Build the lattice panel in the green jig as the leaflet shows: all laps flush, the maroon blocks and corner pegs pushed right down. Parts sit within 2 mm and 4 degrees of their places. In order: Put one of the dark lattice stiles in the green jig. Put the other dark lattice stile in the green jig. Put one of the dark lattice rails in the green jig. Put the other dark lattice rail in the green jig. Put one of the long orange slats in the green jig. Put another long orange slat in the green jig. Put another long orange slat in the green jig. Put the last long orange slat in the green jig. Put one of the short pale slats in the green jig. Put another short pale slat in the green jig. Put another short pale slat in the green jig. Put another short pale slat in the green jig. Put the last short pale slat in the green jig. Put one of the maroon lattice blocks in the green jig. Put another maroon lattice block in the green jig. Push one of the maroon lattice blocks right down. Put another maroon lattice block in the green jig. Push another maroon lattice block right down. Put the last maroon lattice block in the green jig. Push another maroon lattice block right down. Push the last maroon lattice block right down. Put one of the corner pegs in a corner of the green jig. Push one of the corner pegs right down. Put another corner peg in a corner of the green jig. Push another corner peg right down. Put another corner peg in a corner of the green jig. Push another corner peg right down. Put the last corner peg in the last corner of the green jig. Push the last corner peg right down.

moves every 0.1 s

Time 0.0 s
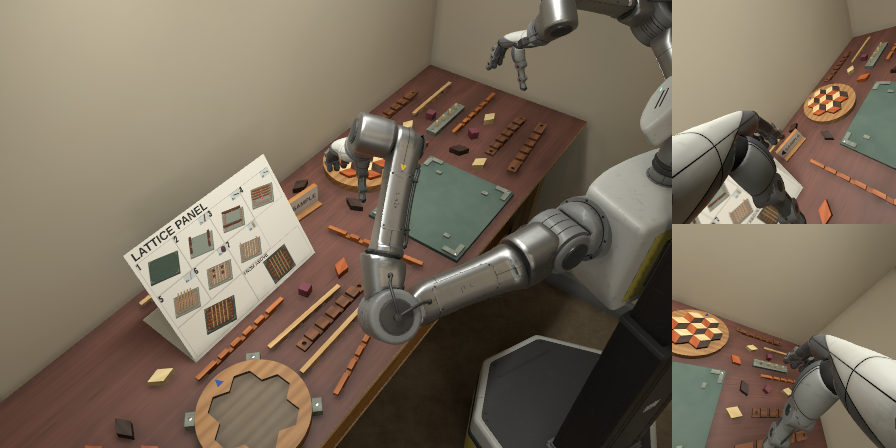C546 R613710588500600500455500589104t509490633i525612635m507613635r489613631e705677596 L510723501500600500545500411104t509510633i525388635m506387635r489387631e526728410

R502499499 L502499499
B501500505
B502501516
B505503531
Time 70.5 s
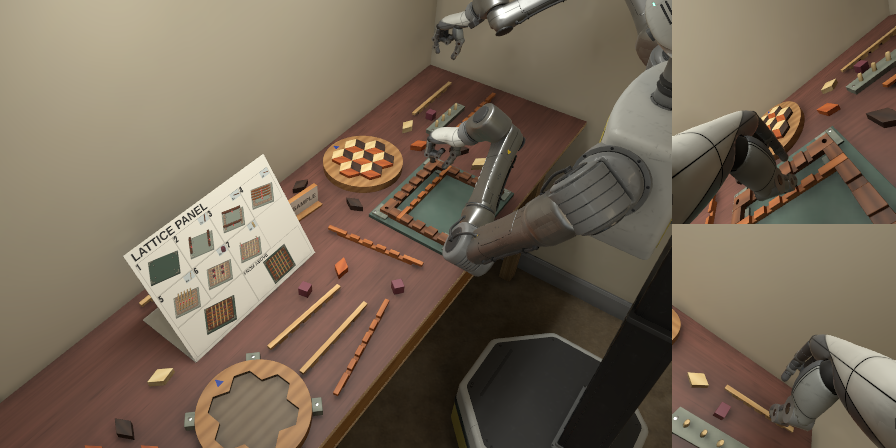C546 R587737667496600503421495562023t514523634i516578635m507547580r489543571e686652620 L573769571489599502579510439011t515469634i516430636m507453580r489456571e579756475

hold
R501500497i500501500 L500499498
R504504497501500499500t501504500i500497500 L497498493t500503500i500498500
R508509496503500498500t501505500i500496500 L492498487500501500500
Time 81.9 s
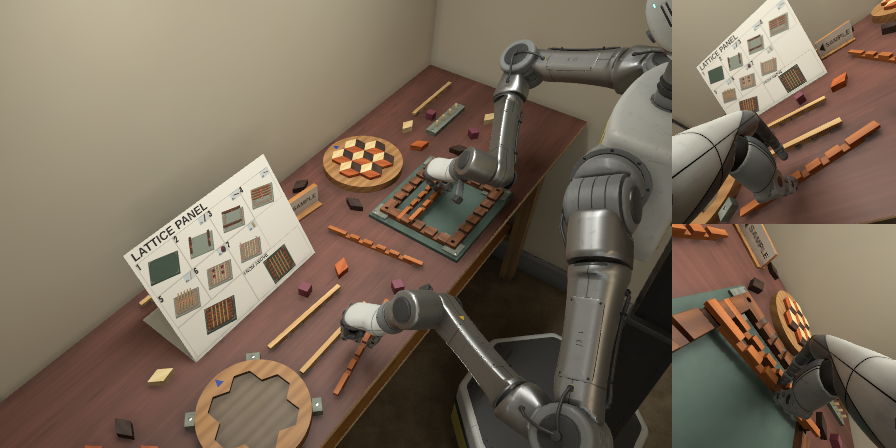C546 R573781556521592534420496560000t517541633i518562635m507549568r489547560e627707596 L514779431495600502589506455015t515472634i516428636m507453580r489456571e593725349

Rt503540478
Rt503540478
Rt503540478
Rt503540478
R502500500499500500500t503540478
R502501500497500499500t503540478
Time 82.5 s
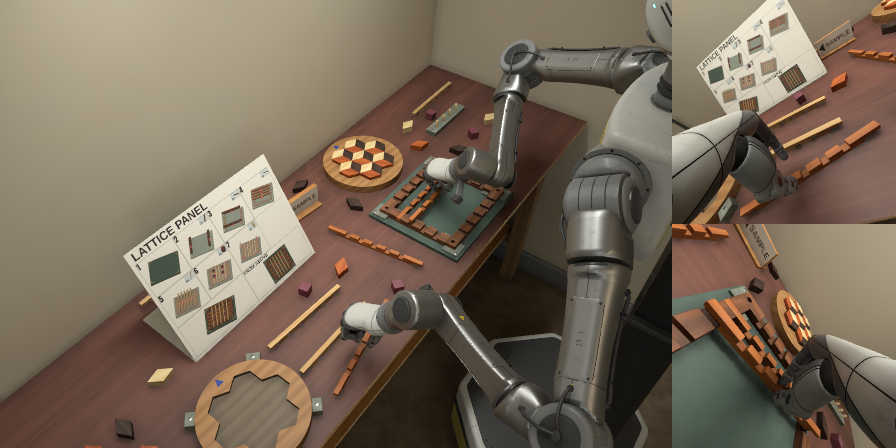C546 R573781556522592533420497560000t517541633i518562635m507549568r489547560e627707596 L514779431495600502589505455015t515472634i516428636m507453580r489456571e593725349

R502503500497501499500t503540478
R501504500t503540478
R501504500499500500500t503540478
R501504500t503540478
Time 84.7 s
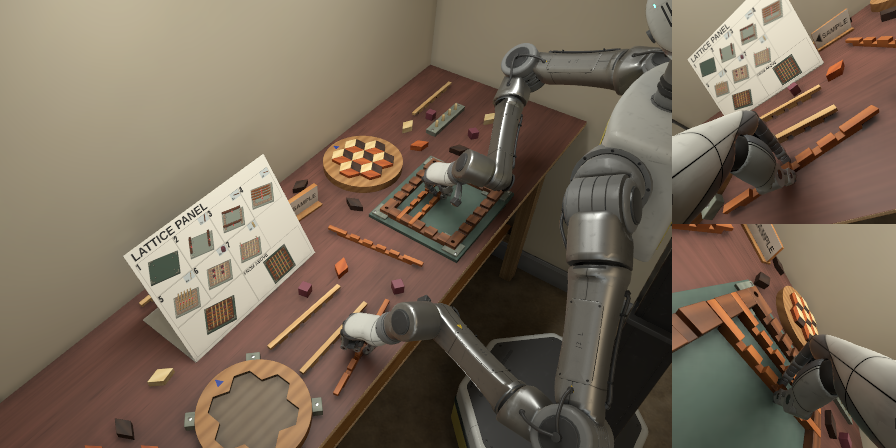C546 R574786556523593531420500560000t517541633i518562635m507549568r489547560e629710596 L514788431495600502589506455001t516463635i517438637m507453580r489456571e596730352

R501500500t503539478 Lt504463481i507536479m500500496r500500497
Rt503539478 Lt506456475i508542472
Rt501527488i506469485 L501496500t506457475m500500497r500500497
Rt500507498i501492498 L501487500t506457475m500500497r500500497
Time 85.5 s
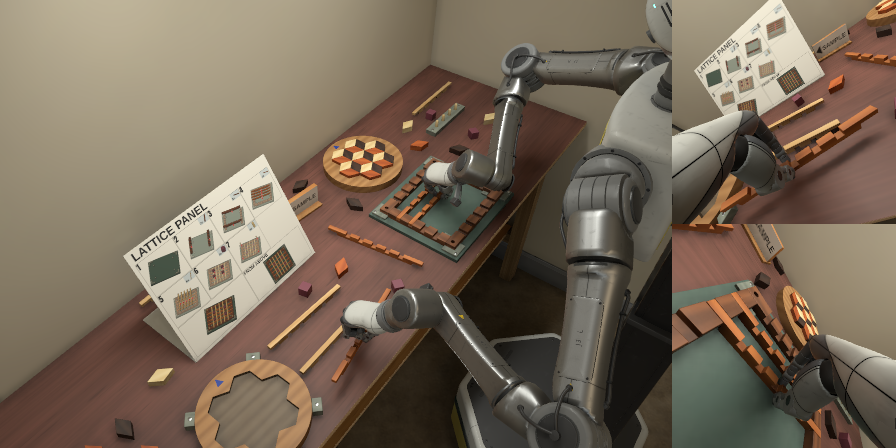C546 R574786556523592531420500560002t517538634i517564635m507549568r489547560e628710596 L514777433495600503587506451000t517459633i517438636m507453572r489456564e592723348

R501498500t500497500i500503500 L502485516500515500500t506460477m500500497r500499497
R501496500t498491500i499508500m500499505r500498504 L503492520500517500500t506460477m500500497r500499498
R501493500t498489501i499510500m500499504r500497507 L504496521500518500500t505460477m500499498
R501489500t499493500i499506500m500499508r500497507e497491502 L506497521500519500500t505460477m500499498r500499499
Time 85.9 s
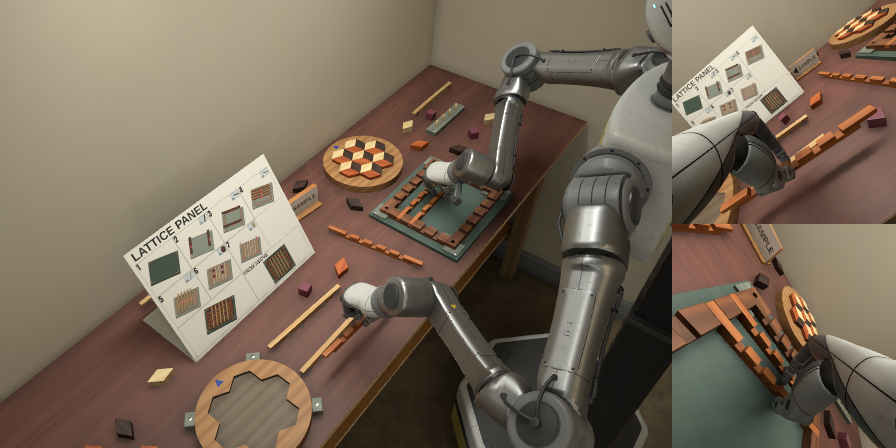C546 R574784556523592530420500560012t515531634i517572635m507548571r489545564e628709596 L515773441496600503572505431000t517459633i517438635m507452569r489454561e581713347

R502484501t500498500i500501500r500499506 L507497521501519500500t505460477
R505478504500497501500r500500504 L508497522501519499500t505460477
R509477508499494501500m499500502r500500503 L510498522500519499500t505460477
R514482514498490501500t500500501m499500502 L511498522500519500500t505460477
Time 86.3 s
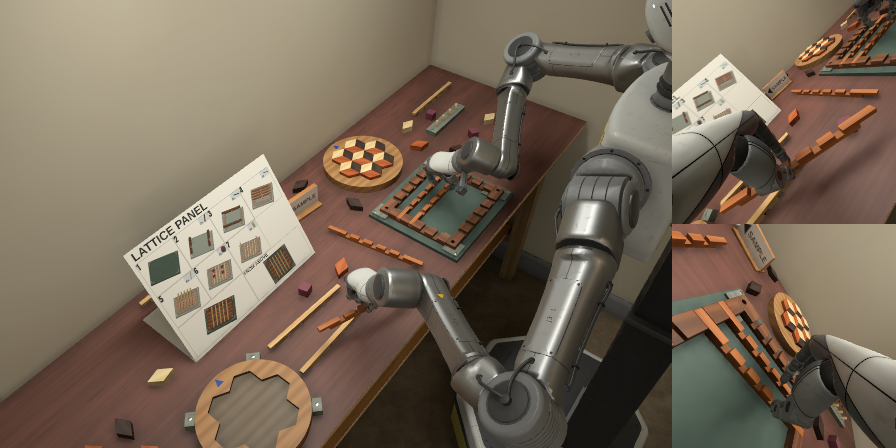C546 R575776557520593531418499557015t515529634i517573635m507547576r489544570e631703600 L518772450497600504550505413000t517459633i517438635m507452568r489454560e569704349

R518487519497486502500m500500502e530477527 L512498522501519500500t505460477
R522491522496483503500m500500502e541476530 L513498522501519500500t505460477
R525493524496482502500m500500502e549476530 L514498522501519500500t505460477
R525494525496482502500m500500502e553476527 L514498522500519499500t505460478
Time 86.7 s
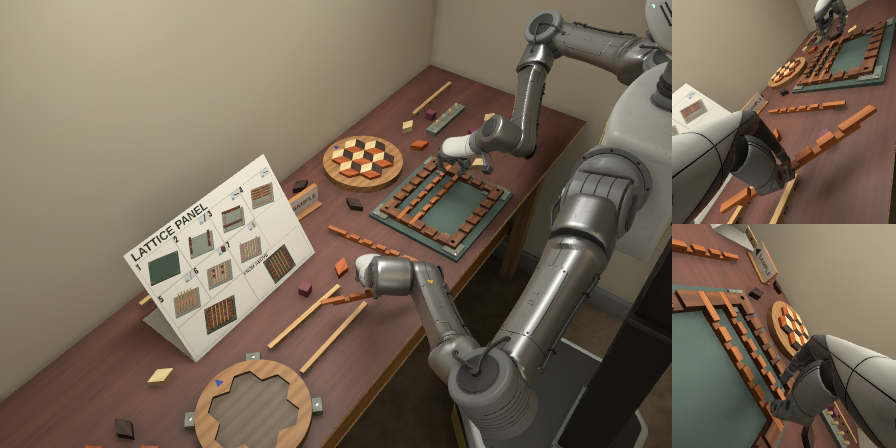C546 R583772567510595530406498535015t515529634i517573635m507547579r489544571e647693613 L523772460498600505523505403000t517459633i517438635m507452568r489454560e558697355

R524494525495482502500e557476523 L515499522500519499500t505460478
R524494525495481501500e560472520 L516499522501519500500t505460478
R524493525495481501500 L517498522501519500500t505460478
R525494525494482501500 L518499522500519499500t505460478i510545471
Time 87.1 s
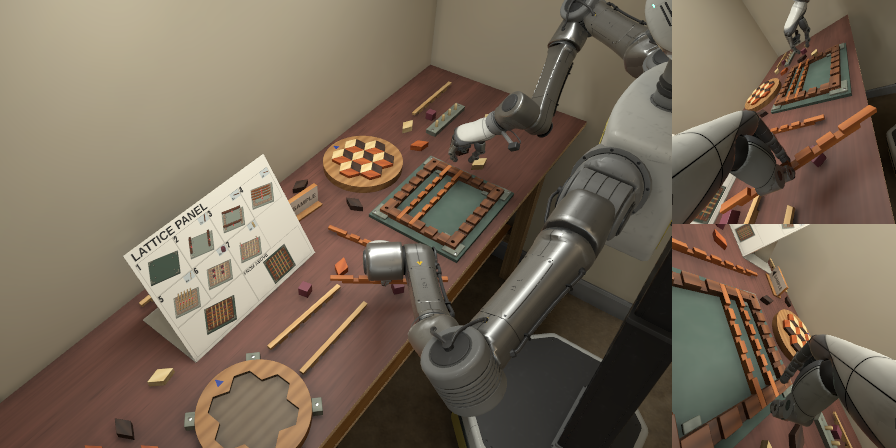C546 R593769577500597526400498508015t515529635i517573635m507547580r489544571e672682621 L529772470499600505495505400000t517459633i517438635m507452568r489454560e548694362

R525494526494482501500 L519499523500519499500t505460478
R524494526495481500500 L519499523500519500500t505460478
R524494526495481500500 L519500523500519500500t505460478
R523494526494481500500 L520500523500519499500t505461478
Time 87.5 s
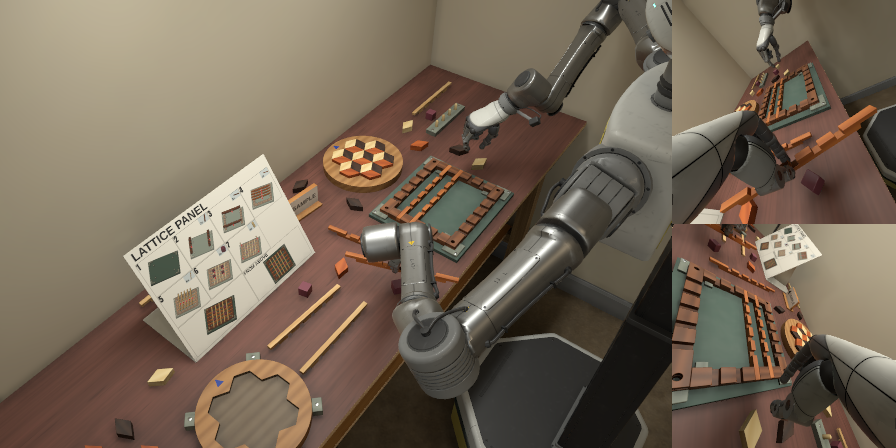C546 R602767588493598518402497480015t515529635i517573635m507547580r489544571e695671621 L537772480501600505467505406000t517459633i517438635m507452568r489454560e541699371

R523494526494482499500 L520499522500519499500t504461478
R523494526495482498500 L520499522500519500500t504461478
R522494526495481498500 L520500522500519500500t504461478
R522493526495482498500 L520500522500519500500t504461478
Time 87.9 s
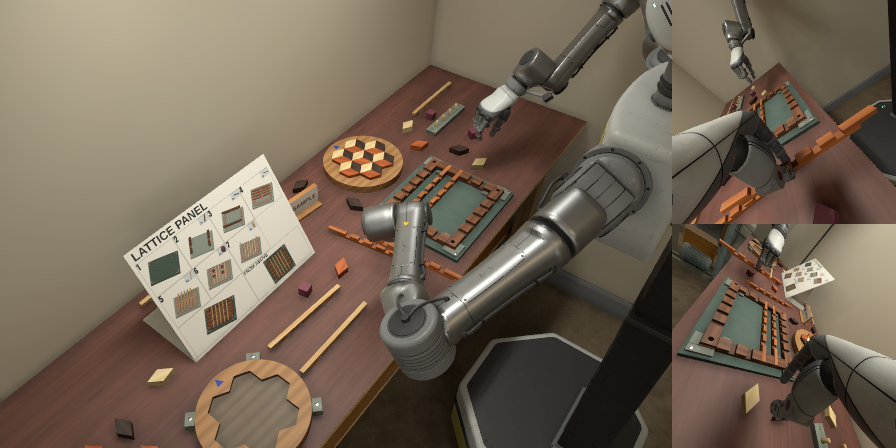C546 R612764598491599509412496453015t515529635i517573635m507547580r489544571e703659619 L546773490502600504441505420000t517459633i517438635m507452567r489454560e535706384

R521493526495482498500e494481498 L521500522500519500500t504461478
R521494526495481497500e497491499 L521500521500518500500t504461478
R523495525496482496500e497497500 L521500522500518500500t504461478
R521494523496483496500e496501501 L521500522500519499500t504461478i510545470
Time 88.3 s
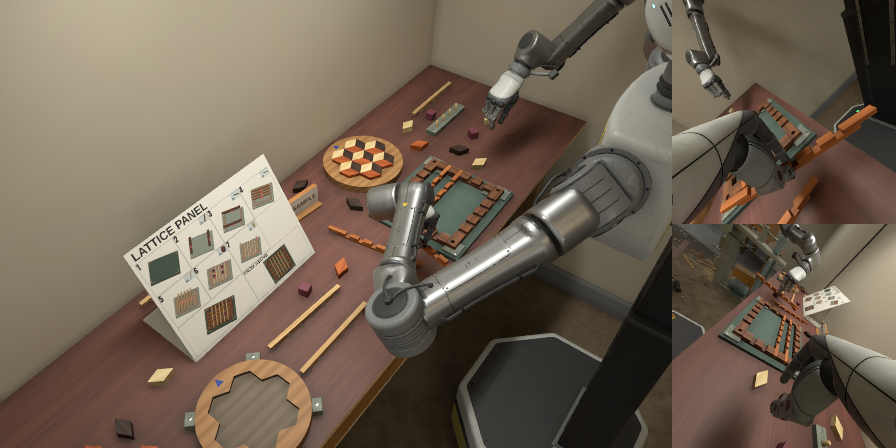C546 R621761609492600500428494431015t515529635i517573635m507547580r489544571e703654618 L555773499503600503420505440000t517459633i517438635m507452567r489454560e530713399

R517495520497485496500e495503502 L520499522500519500500t504461478
R512497514498490497500e493507503 L521500522499518500500t504461478
R507498508499494498500e495504502 L521500521499518500500t504461478
R504499503 L520500521500519500500t504461478
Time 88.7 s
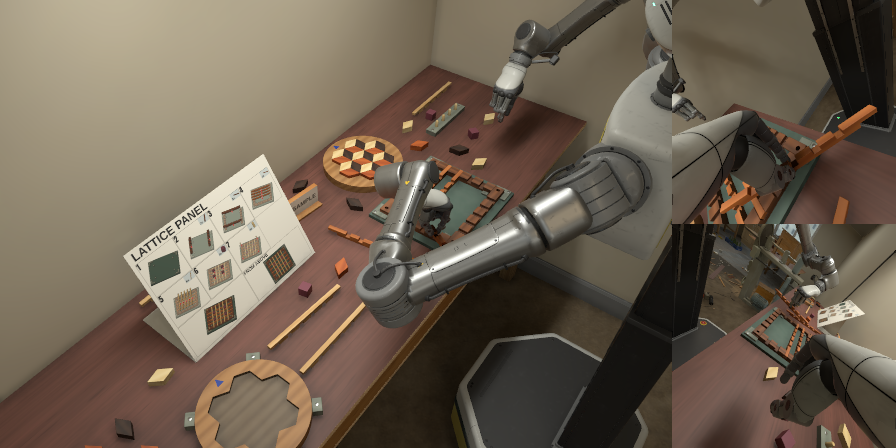C546 R627760615496600496440494420015t515529635i517573635m507547580r489544571e703655618 L564774509504600501407505464000t517459633i517438635m507452567r489454560e526717417

L520500521500519500500t504461478
R500499499500500499500 L519500521500519500500t504461478
L519499521500518500500t504461478
L518499521500518500500t504461478
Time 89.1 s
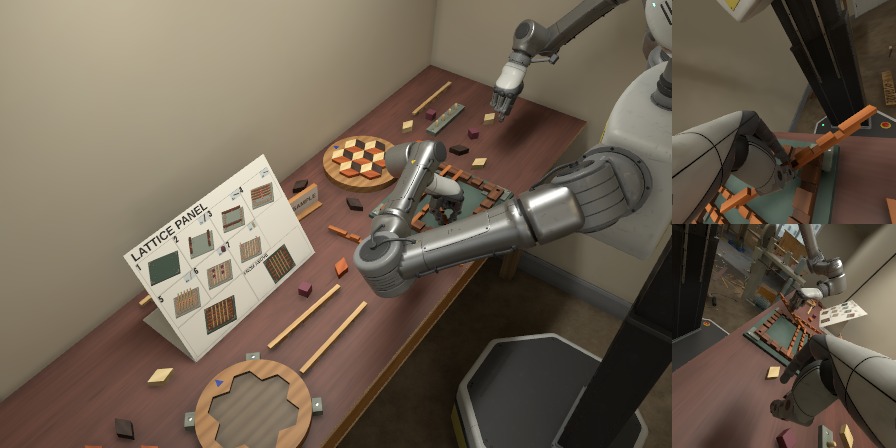C546 R627760615497600496440495420015t515529635i517573635m507547580r489544571e702655619 L572774519505600500400505493000t517459633i517438635m507452567r489454560e526720437

L518500520500519500500t504461478
L518500521500519500500t504461478
L517499521500518500500t504461478
L516498521501518500500t504461478
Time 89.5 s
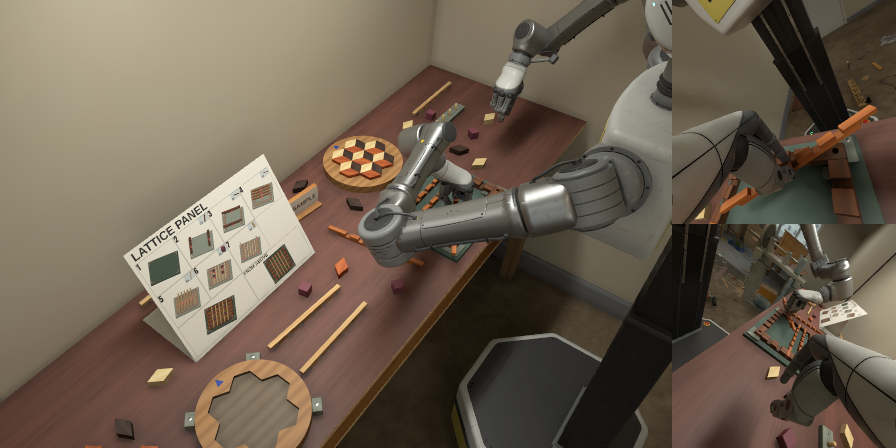C546 R627760615497600496440495420015t515529635i517573635m507547580r489544571e702655619 L580774529505600498402505522000t517459633i517438635m507452567r489454560e529720456

L515499520500519500500t504461479
L515499521500519500500t503461479
L513499518500516500500t503461479
L507499509500509501500t503461479
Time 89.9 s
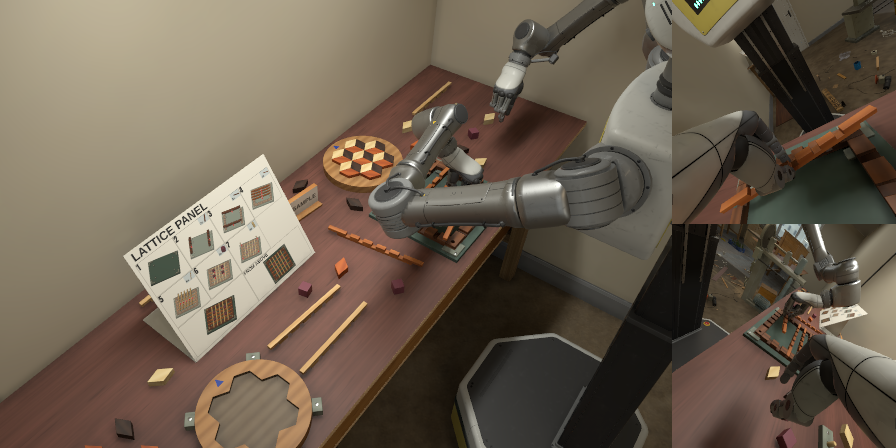C546 R627760615497600496440495420015t515529635i517573635m507547580r489544571e702655619 L586774538505600497412506547000t517459633i517438635m507452567r489454560e535719474

R500498498 Lt503461479
L500499498501500500500t503461479
Lt503461479
Lt503461479
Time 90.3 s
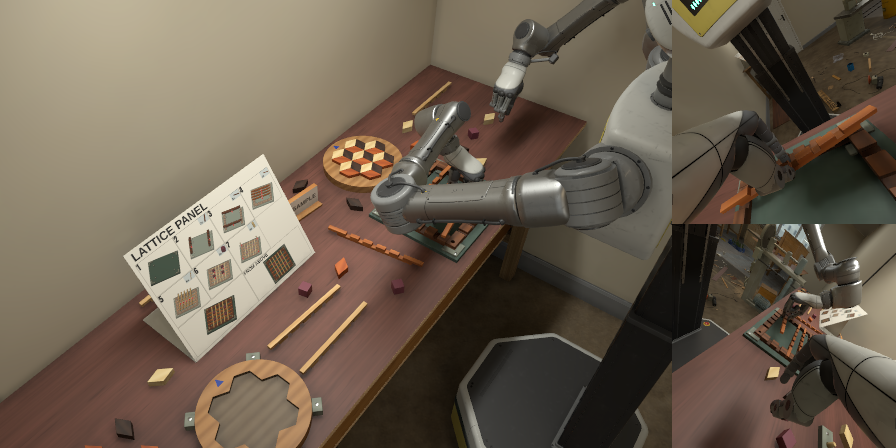C546 R627760615497600496440495420015t515529635i517573635m507547580r489544571e702655618 L587774539504600497413505549000t517459633i517438635m507452567r489454560e536718475

Lt503461479
L503500504500504500500t503461479
L507502511500511500500t503461479
L508506512500512500500t503461479
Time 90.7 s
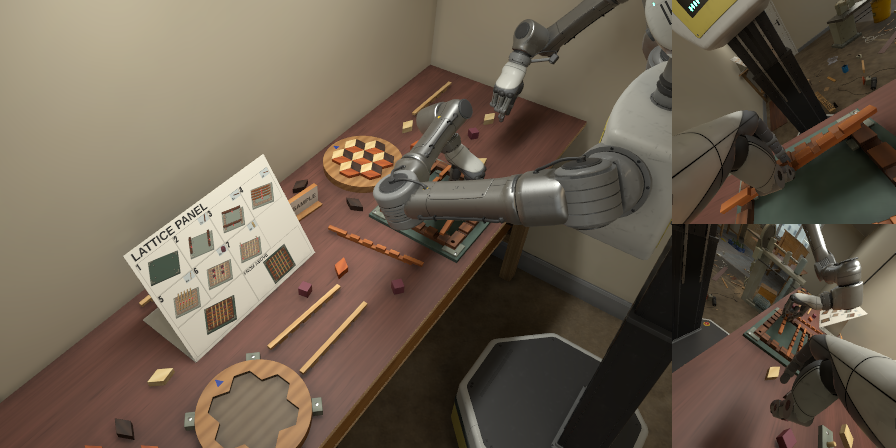C546 R627760615497600496440495420015t515529635i517573635m507547580r489544571e702655618 L588775541504600497417506556000t517459633i517438635m507452567r489454560e538718480

L506510509500508501500t503461479
L503511504501504501500t503461479
L501509499t503461479
L500506498t503461479
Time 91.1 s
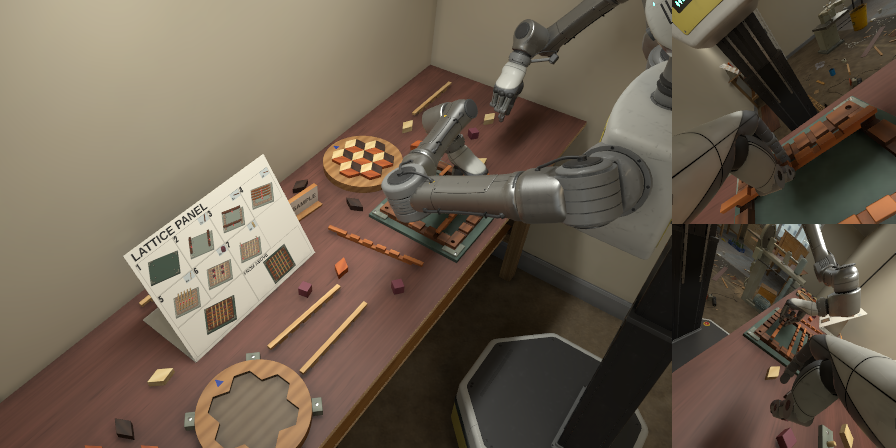C546 R627760615497600496440495420015t515529635i517573635m507547580r489544571e702655618 L589779544504600496422505562000t517459633i517438635m507452567r489454560e542719484

Lt503461479
Lt503461479i510546470
Lt503461479
Lt503461479
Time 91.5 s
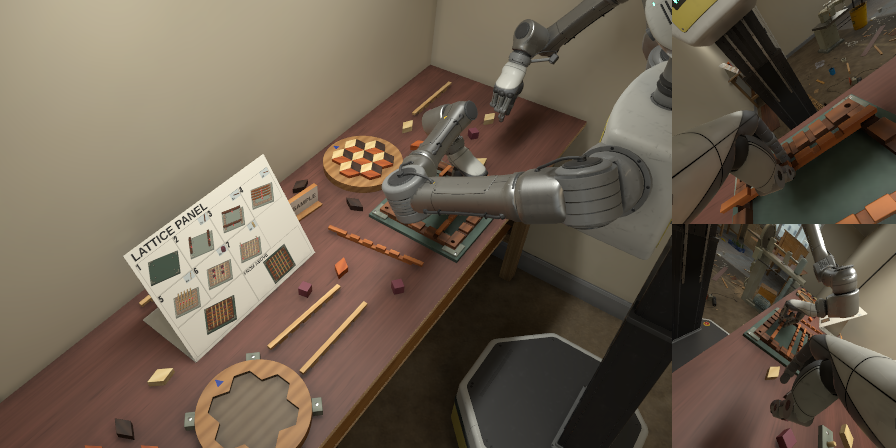C546 R627760615497600496440495420015t515529635i517573635m507547580r489544571e702655618 L589780544503600497422505562000t517459633i517438635m507452567r489454560e542720484

Lt503461479i510546469
L500499498t503461479
L499499497t503461479
Lt503461479
Lt503461479
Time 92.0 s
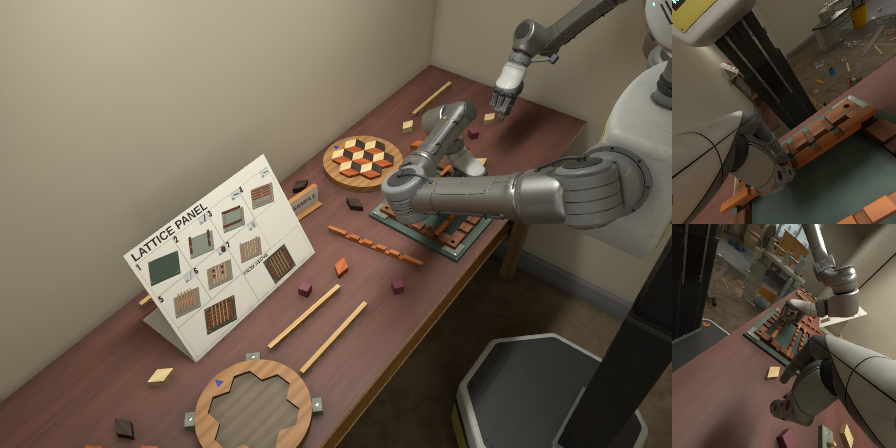C546 R627760615497600496440495420015t515529635i517573635m507547580r489544571e702655618 L589780544503600497422505562000t517459633i518438635m507452567r489454560e542720484

Lt503461479
Lt503461479
L500499499499500500500t503461479
L500501499498501499500t502461479
L500503499497501498500t502461479
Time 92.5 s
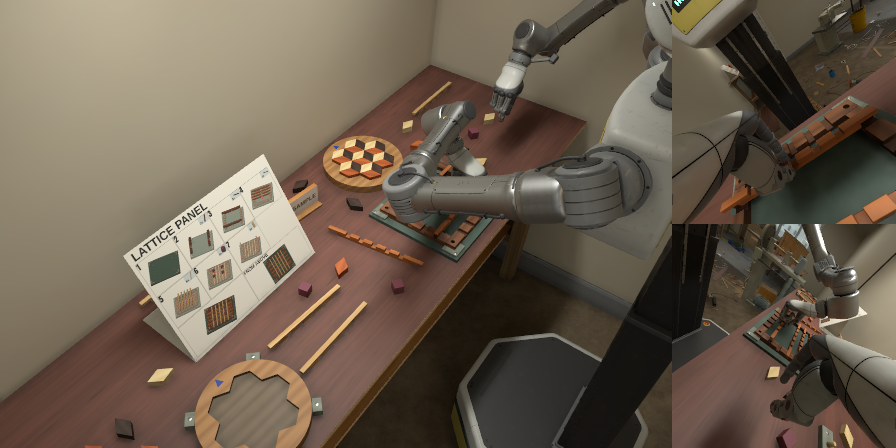C546 R627760615497600496440495420015t515529635i517573635m507547580r489544571e702655618 L589781544505600494422507563000t517459633i518438635m507452567r489454560e543720484

L500504500496500498500t502461479
L500504500497500498500t502461479
L500503499t502462479
L500503499t502462479
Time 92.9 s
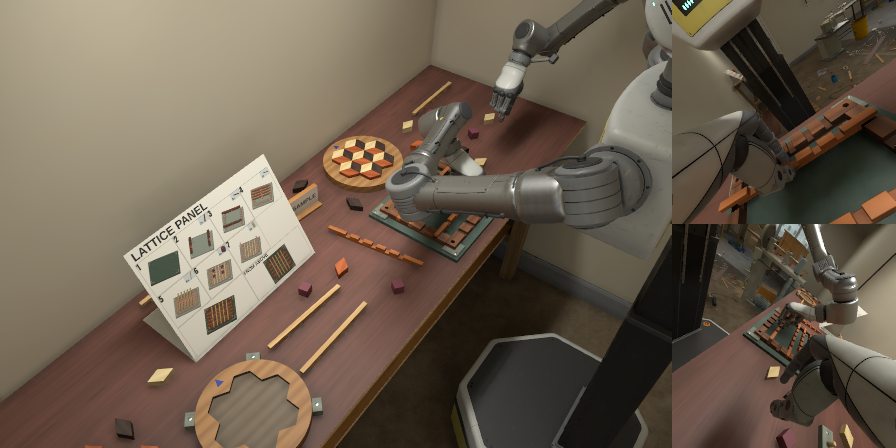C546 R627760615497600496440495420015t515529635i517573635m507547580r489544571e702655618 L589783544507599491423511562000t517459633i518438635m507452567r489454560e544720486

L500504499t502462479
L500504499t502461479
L500504499t502461479
L500504498t502462479
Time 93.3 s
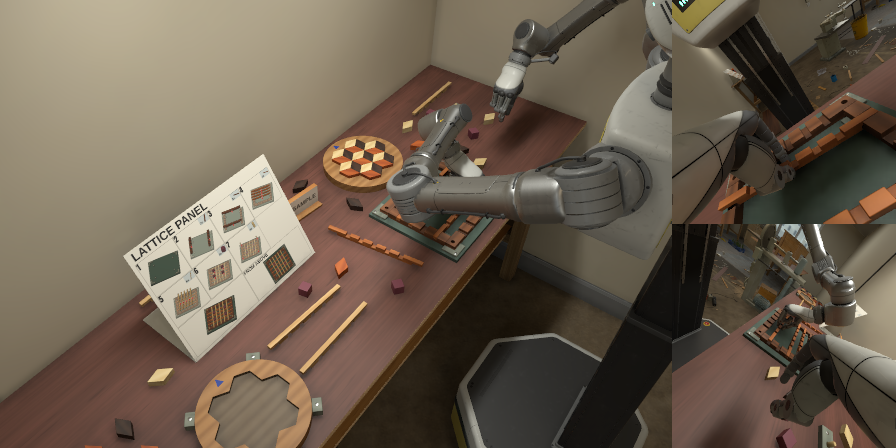C546 R627760615497600496440495420015t515529635i517573635m507547580r489544571e702655618 L589784544507599491423511562000t517459633i518438635m507452567r489454560e545721486

L500503498t502462479
L500504499t502462479
Lt502462480
L500499499t502462480
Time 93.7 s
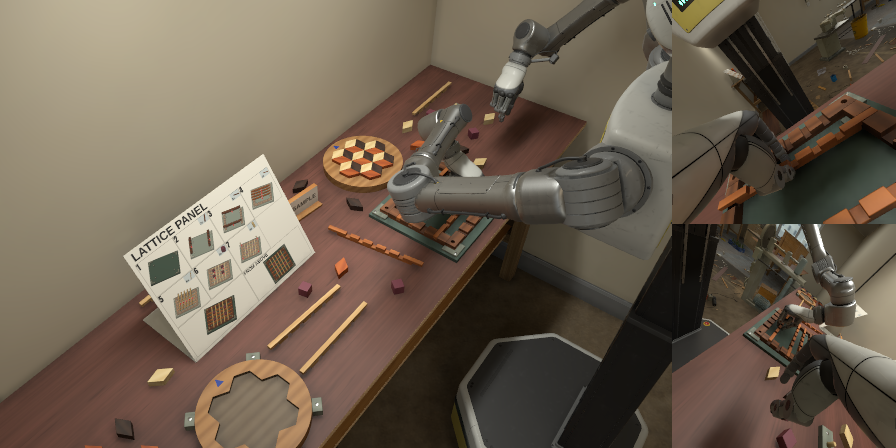C546 R627760615497600496440495420015t515529635i517573635m507547580r489544571e702655619 L589784544507599491423511562000t517459633i518438635m507452567r489454560e545721486

Lt502463480
Lt502462480
Lt502462480
Lt502462480
Lt502462480
L501498498t502462480
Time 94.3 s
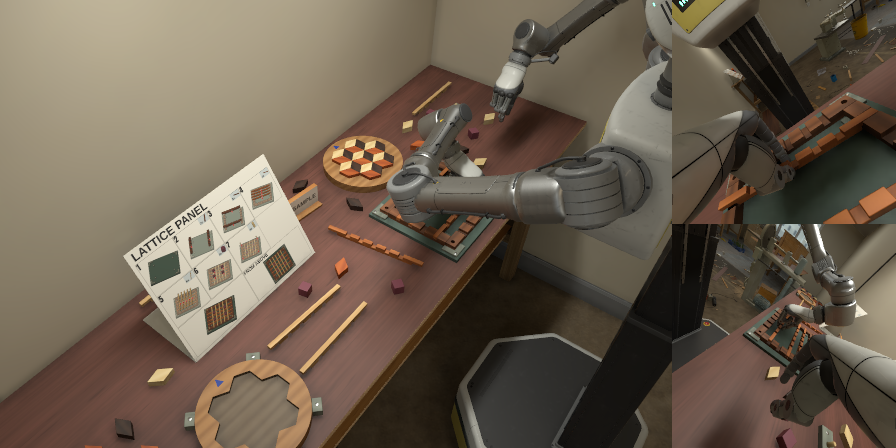C546 R627760615497600496440495420015t515529635i517573635m507547580r489544571e702655618 L589784544507599491423511562000t517459633i518438635m507452567r489454560e545721486

L501495498t502462480
L500492498t502462480
L500491499t502462480
L500493499t502462480
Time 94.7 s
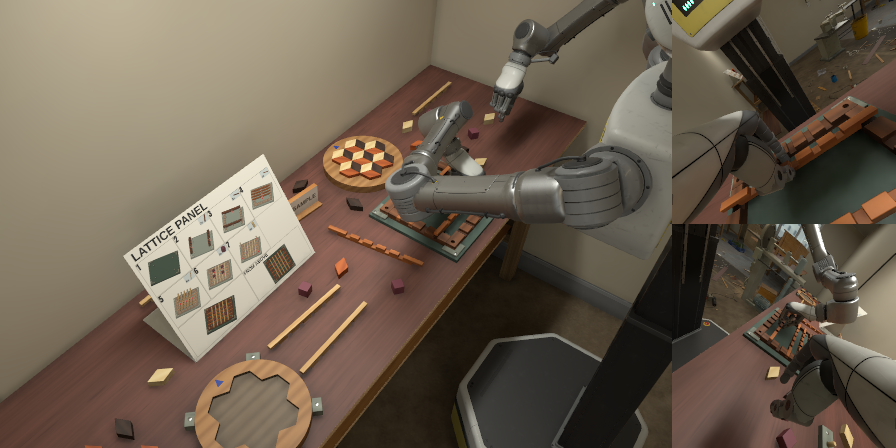C546 R627760615497600496440495420015t515529635i517573635m507547580r489544571e702655618 L589782544507599491423511562000t517459633i518438635m507452567r489454560e544720486

L500496499t502462480
Lt502462480
Lt502462480
Lt502462480
Lt501462480
L501501498500500501500t501462479i510546468
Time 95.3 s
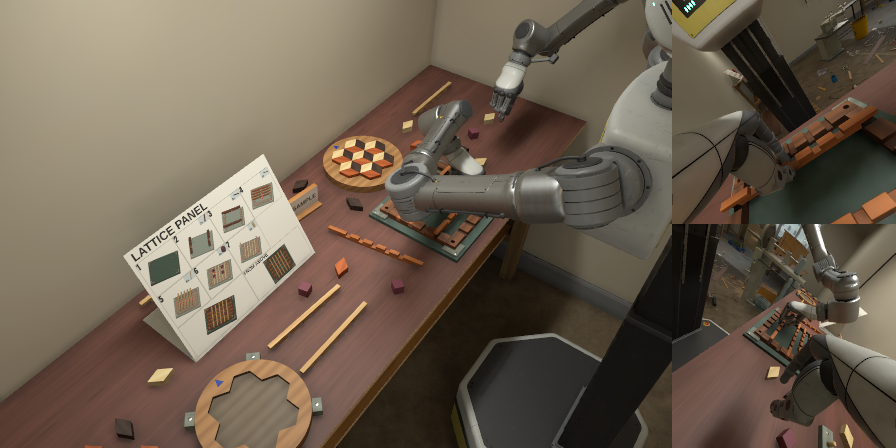C546 R627760615497600496440495420015t515529635i517573635m507547580r489544571e702655618 L589781544507599491423511562000t517459633i518438635m507452567r489454560e544720486

L500503498t501462479
L500504499t501462480
L500504499t502462480
L500504499t501462480i510546469
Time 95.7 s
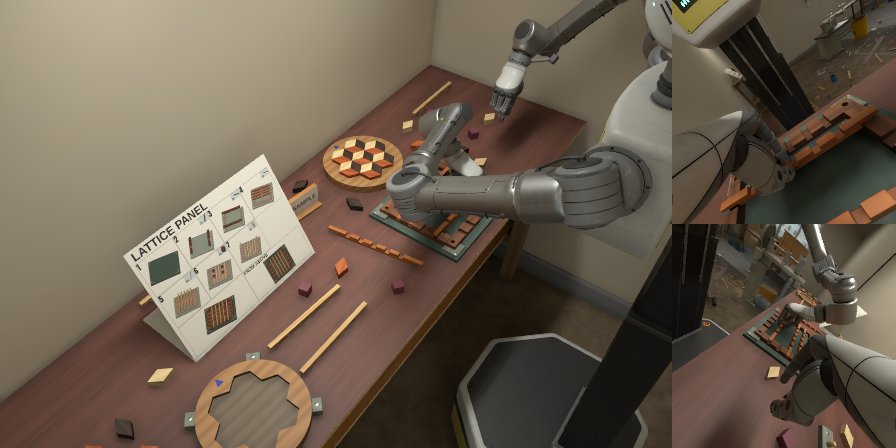C546 R627760615497600496440495420015t515529635i517573635m507547580r489544571e702655618 L589783544506599491423510562000t517459633i518438635m507452567r489454560e545721486

L500504498t501462480
L501504498t501462480
L500504499t501462480
L500503499t501462480
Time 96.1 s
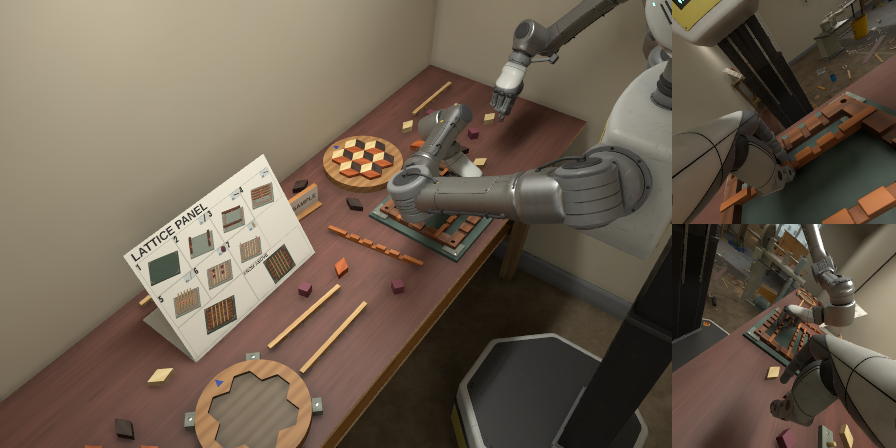C546 R627760615497600496440495420015t515529635i517573635m507547580r489544571e702655618 L589785544506599491422510562000t517459633i518438635m507452567r489454560e545722486

L501502498t501462480
Lt501462480
L500500498t501462480
Lt501462480
Lt501462480
R499499497 Lt500476490i506531485
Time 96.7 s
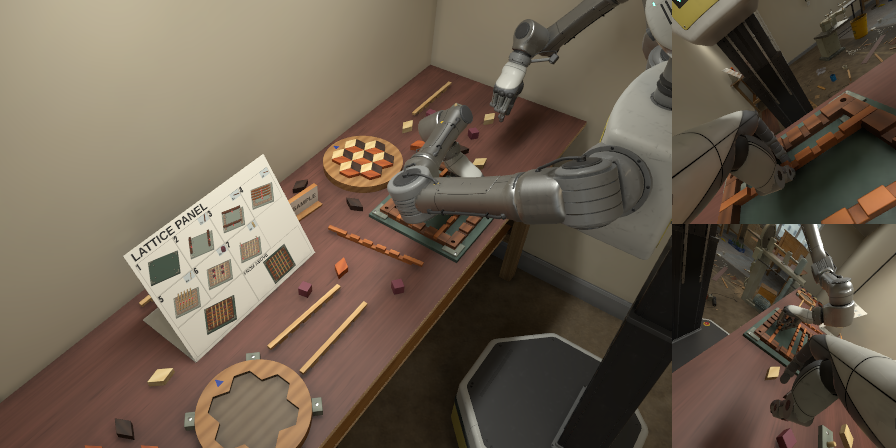C546 R627760615497600496440495420015t515529635i517573635m507547580r489544571e702655618 L589786544506599491422510562000t517459633i518438635m507452567r489454560e546722486

R494500493e496506502 Lt500496499i501506499
R488500487e494510503 L500499499t500501500i500499500
R483501482500499500500e491513504 L500500499
R480502478e486511504 Lt500500499i500499499
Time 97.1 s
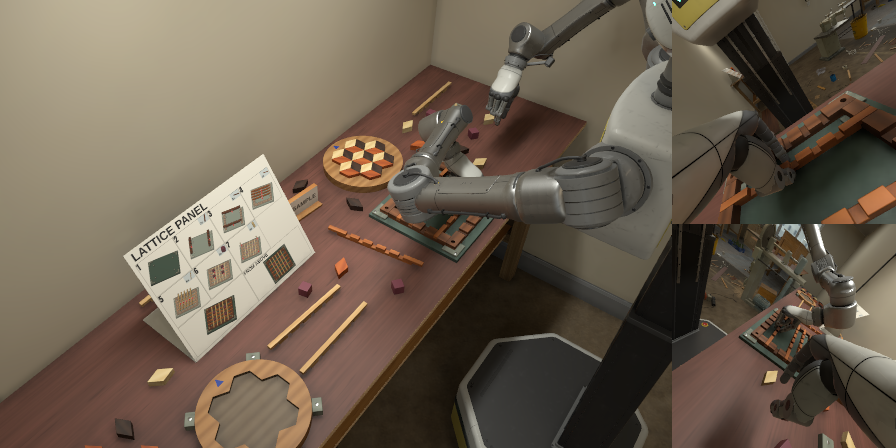C546 R622761611497600496441495420015t515529635i517573635m507547580r489544571e700658619 L589786544506599491422510562002t517462634i517436636m507452567r489454560e546722486

R477502476
R475501474 L500497498t500503500i500497500
R475502473500499500500 L500495498t498509500i499492500m500500502r500502504
R475502472 L501493499t498511501i499490500m500501507r500501506
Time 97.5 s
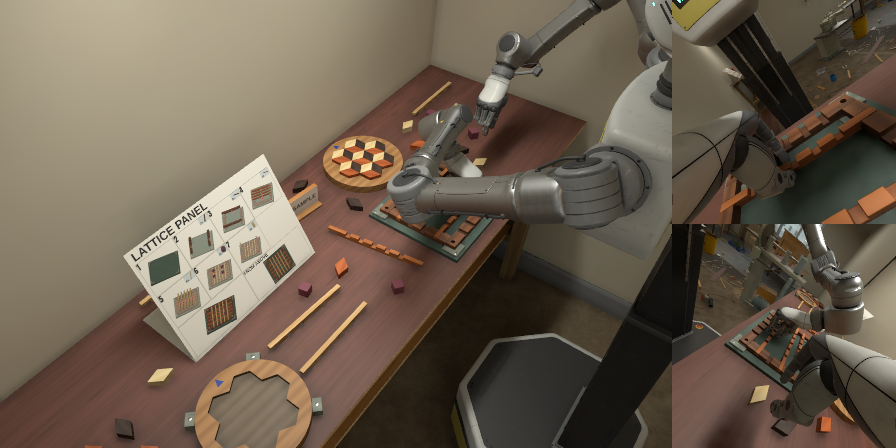C546 R612762600498600495441495419015t515529635i517573635m507547580r489544571e692660621 L589785544506599491423510562007t516465633i517433635m507452568r489454561e545722486

R474502472500499501500 L500489499t499507501i499494500m500501505r500501506
R474503473501499501500 L499483497i500499500m499501508r500501506
R474503473 L495478492i500501500r500501505
R474502472500499501500 L488479485t500499500m500500506r500501504
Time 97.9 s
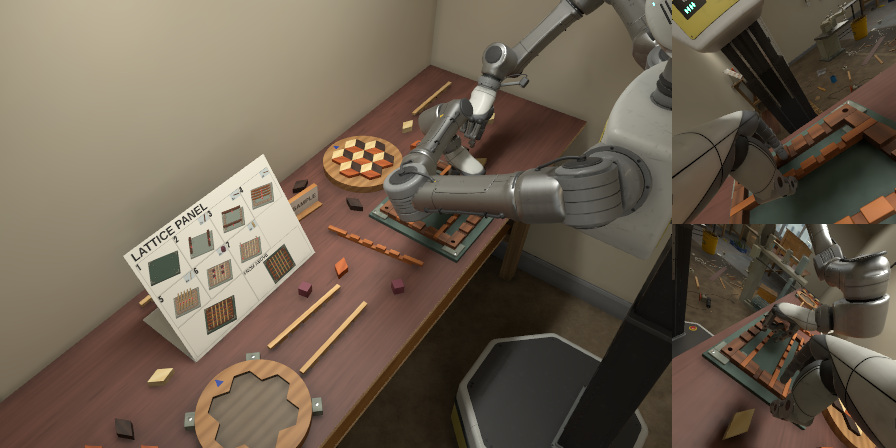C546 R600764589498600496442495418015t515529635i517573635m507547580r489544571e680661621 L588778543506599491422510562016t515472634i517427635m507453577r489456569e542719485

R474502471 L479486474500500501500m500500502e479491477
R474502472500499500500 L471492465m500500502e472482470
R473502473500499500500 L466496459500500500500e470480463
R474503473 L464499457501500499500e475487458
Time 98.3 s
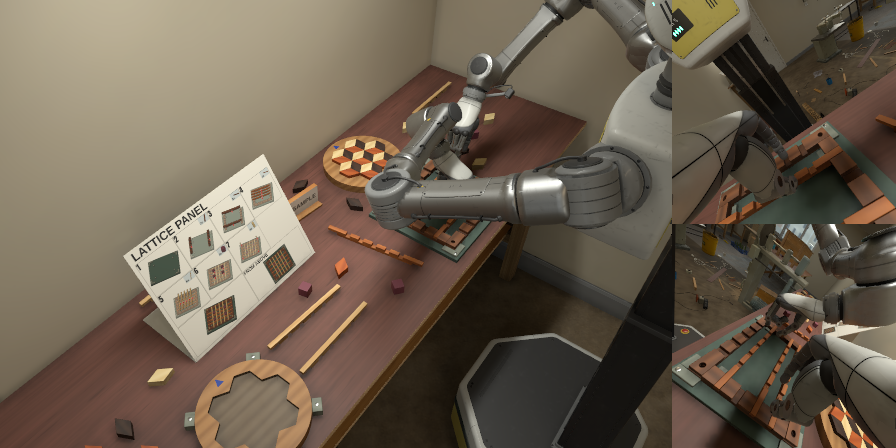C546 R588765577498600496444495417015t515529635i517573635m507547580r489544571e666663620 L576774529504600492422508562015t515471634i517427635m507454579r489457571e531712471

R475503472500499501500 L464500457e480493456
R474502473 L464500456e483493456
R474502473500499501500 L464500456e486492458
R474502473 L464499457500500501500e488490457
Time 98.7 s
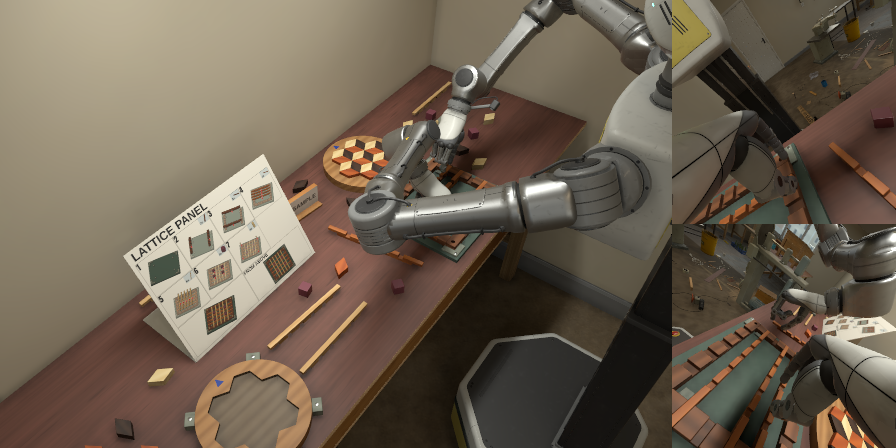C546 R577767565497600495445495417015t515529635i517573635m507547580r489544571e652666616 L560774511505600493422508562015t515471634i517427635m507454580r489457571e523709451

R475503472500499500500 L464499457e491490457
R474503473 L464500456500500500500e493489459
R474502473501499501500 L464500457e495487461
R475502473 L465499457
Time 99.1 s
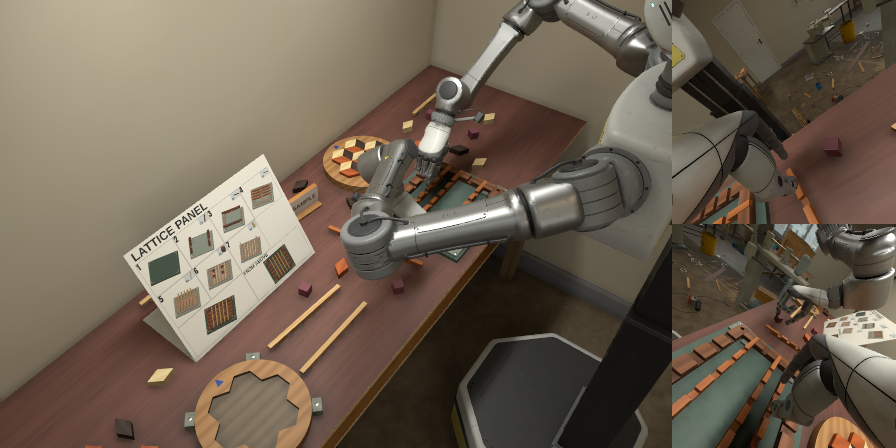C546 R565769554498600496446495416015t515529635i517573635m507547580r489544571e638668610 L544774492505600495422507562015t515471634i517427635m507454580r489457571e519703431

R475502473500499501500 L465499458500500501500
R475503474 L465499458
R475503474 L464499458
R475503474500499500500 L465499458500500501500
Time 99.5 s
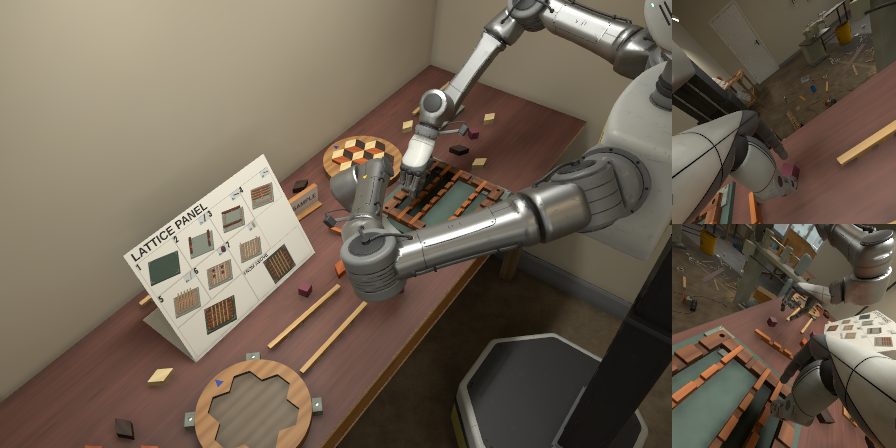C546 R553770542498600496447495415015t515529635i517573635m507547580r489544571e625670602 L528774473505600495422507562015t515471634i517427635m507454580r489457571e520698414

R475502474 L465499458
R475502474500499501500 L465499458500500501500e504486476
R475503474 L465499458e504488480
R476503474500499501500 L466499460500500501500e504490483
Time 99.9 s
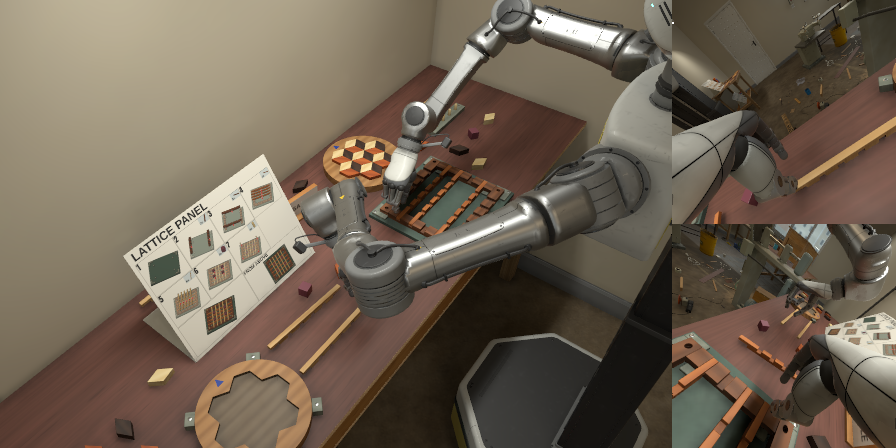C546 R541772530498600496449495414015t515529635i517573635m507547580r489544571e614673592 L512774454504600496422506562015t515471634i517427635m507454580r489457571e522692402

R476502474 L469502462
R476503475 L474506468500500501500
R477505476500499501500 L483510479
R480506479 L491510489500500501500
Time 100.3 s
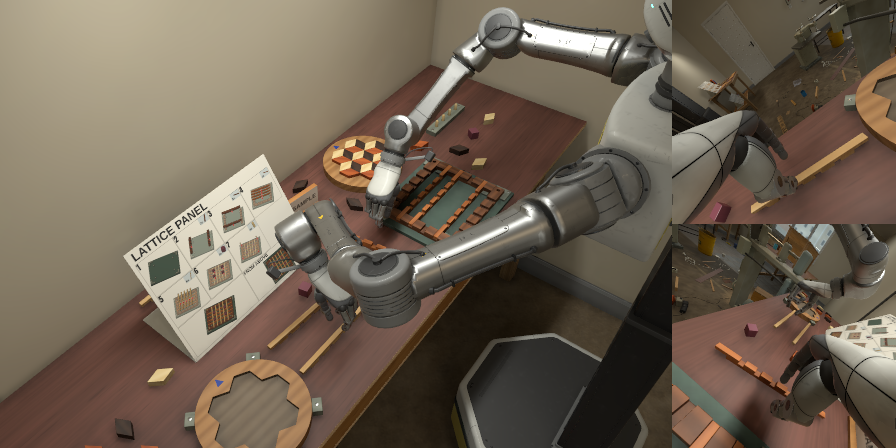C546 R530774519498600495450495413015t515529635i517573635m507547580r489544571e604678580 L500777440504600497422506562015t515471634i517427635m507454580r489457571e523690397

R484507483 L497505496
R487508486
R491509490
R495507494
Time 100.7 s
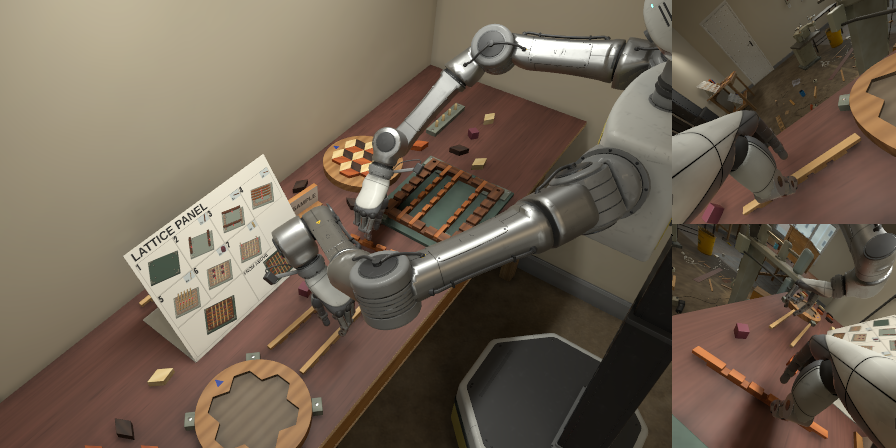C546 R523778513498600495450495413015t515529635i517573635m507547580r489544571e600683572 L499779439504600497422505562015t515471634i517427635m507454580r489457571e524691397

R498503497
R501500499
hold
L502499500
